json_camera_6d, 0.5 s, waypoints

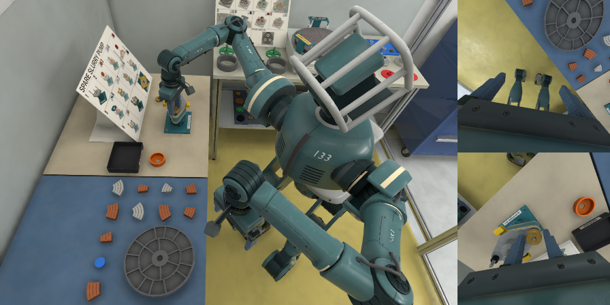R -208 -170 1061, -8 61 79, -37 72 -59, 38. L 11 180 677, -8 61 79, -61 -66 45, 110. Base. Camera 889, 8 -61 -79
{"right": {"position": [-0.208, -0.170, 1.061], "rotation": [0.925, 0.338, -0.171, -0.371, 0.719, -0.588], "gripper": 0.038}, "left": {"position": [0.011, 0.180, 0.677], "rotation": [-0.791, 0.443, -0.422, -0.607, -0.656, 0.448], "gripper": 0.110}, "base": [0.000, 0.000, 0.000]}

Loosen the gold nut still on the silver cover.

{"right": {"position": [-0.209, -0.169, 1.061], "rotation": [0.317, 0.765, -0.561, -0.945, 0.209, -0.250], "gripper": 0.000}, "left": {"position": [0.011, 0.180, 0.677], "rotation": [-0.791, 0.443, -0.422, -0.607, -0.657, 0.448], "gripper": 0.110}, "base": [0.000, 0.000, 0.000]}
